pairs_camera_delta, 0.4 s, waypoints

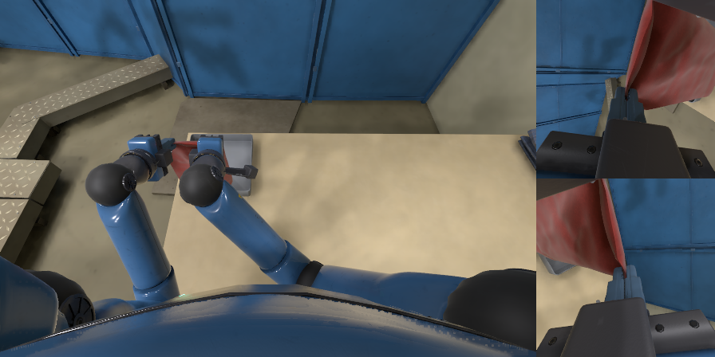R -131 -87 631, -7 -44 89, 5 -90 -44, 5. L -256 -88 633, 9 -44 89, 4 90 44, 4. Base. Head 0 60. Camera 1684, 0 -50 -87

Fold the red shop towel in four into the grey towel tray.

R: position x=+0 y=+4 z=+8 grip=+1 | L: position x=+0 y=+4 z=+8 grip=+1 | base forward=+0 left=+0 turn_left=+0.0 | head pan=-0.1 tilt=+0.0
